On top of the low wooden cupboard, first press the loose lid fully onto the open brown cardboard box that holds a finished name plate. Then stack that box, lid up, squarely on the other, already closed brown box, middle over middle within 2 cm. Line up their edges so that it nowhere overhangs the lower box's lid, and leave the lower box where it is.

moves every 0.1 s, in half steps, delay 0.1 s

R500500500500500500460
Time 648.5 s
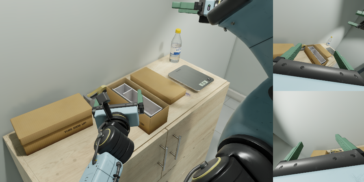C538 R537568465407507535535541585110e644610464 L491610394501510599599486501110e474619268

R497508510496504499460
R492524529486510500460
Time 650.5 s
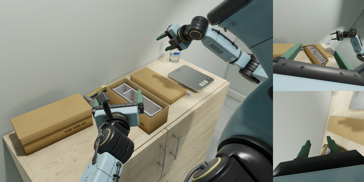C538 R533627504447563557566573481055e625628460 L491610394501510599599486501110e473619268

R524590507470524498500
R524588507471522499500
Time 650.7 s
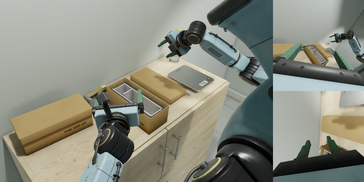C538 R536639505454571553564568463055e626632458 L491610394501510599599486501110e473619268

R523588506471522499500
R524590505471522496500
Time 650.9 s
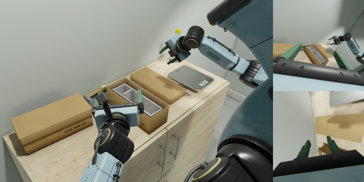C538 R539648506458577548560563451055e626635456 L491610394501510599599486501110e473619268

R517588507475518497500
R505584513484512498500
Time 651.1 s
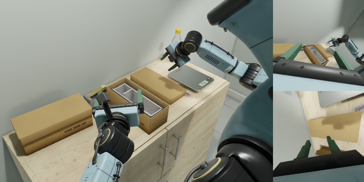C538 R541658506463582543557557441055e626637455 L491610394501510599599486501110e473619268

R496574517491508499500
R491560516
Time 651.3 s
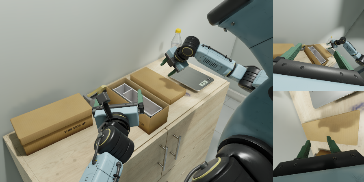C538 R541665508464584541556555438055e626638454 L491610394501510599599486501110e473619268

R491538509
R495516504
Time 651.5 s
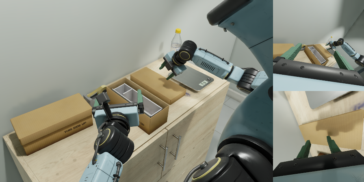C538 R540671509465584541555554437055e624640453 L491610394501510599599486501110e473619268

R499502502
hold
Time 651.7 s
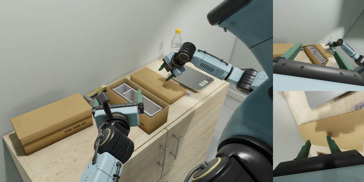C538 R540672509465584541555554437055e623640453 L491610394501510599599486501110e473619268

hold
R501510498
R501528496499500502500
